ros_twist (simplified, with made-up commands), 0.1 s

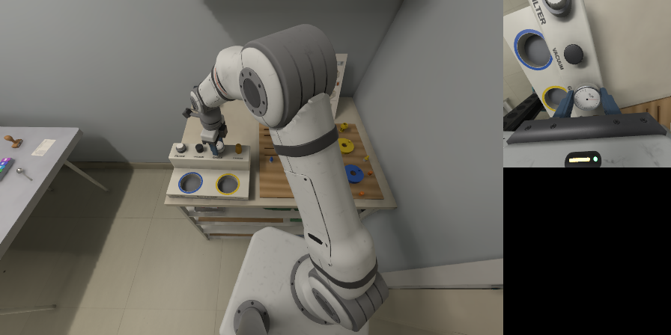R 381 459 137, 0 -1 -100, 99 12 0, 49. Base. Head 20 57. Camera -11 174 717, 50 19 -84, 35 -94 0

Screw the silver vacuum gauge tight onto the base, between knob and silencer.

twist: {linear: {x: 0.000, y: 0.000, z: 0.000}, angular: {x: -0.01, y: 0.00, z: -2.04}}
gripper: {position: 0.043}
cmd_vel: {linear: {x: 0.000, y: 0.000}, angular: {z: 0.00}}
head: {pan: 0.00, tilt: 0.00}
